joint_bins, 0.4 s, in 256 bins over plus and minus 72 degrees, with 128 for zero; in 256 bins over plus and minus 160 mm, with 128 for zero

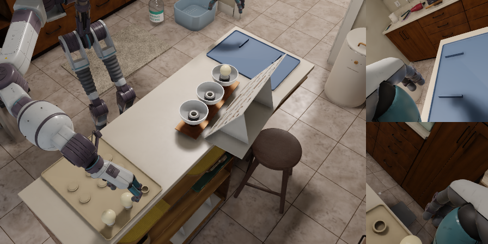R joints 99 43 -73 59 90 -57 -19, 948 -356 135, -1 1 -100, 86 51 0, 67, tips 21 14 153, 34 102 155, 9 102 154. L joints 119 119 -95 137 55 -77 66, 382 613 194, 0 0 -100, -71 -71 0, 119, tips 22 22 148, 30 -138 149, 6 -138 150. Torso joints 492. Camera 1557 -551 1267, -50 38 -78, 60 80 0

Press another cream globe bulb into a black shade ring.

126 128 128 127 128 129 127 145 128 128 128 128 128 128 128 128 128 128 128 128 128 128 128 128 255 128 128 128 128 128 128 128 128 128 128
